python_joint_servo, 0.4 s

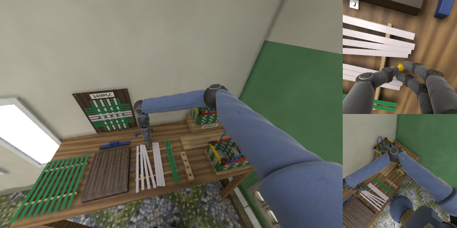R joints 83 0 -106 85 -74 -5 151, 686 205 54, 0 0 -100, 91 41 0, 0, tips 0 -14 175, 15 17 178, -15 1 174. Torso joints 805. Base. Camera 143 1 830, 76 3 -65, 4 -100 0
arm.servo_j([1.456, 0.001, -1.845, 1.480, -1.288, -0.092, 2.632])
arm.gripper.move(0.000)
arm.move_thumb(0.000, -0.014, 0.175)
arm.move_index(0.015, 0.017, 0.178)
arm.move_middle(-0.015, 0.001, 0.174)
torso.move(0.805)
base.move(0.000, 0.000, 0.000)

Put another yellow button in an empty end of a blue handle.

arm.servo_j([1.476, 0.013, -1.845, 1.504, -1.291, -0.077, 2.643])
arm.move_thumb(0.000, -0.005, 0.171)
arm.move_index(0.015, 0.004, 0.173)
arm.move_middle(-0.015, 0.000, 0.173)
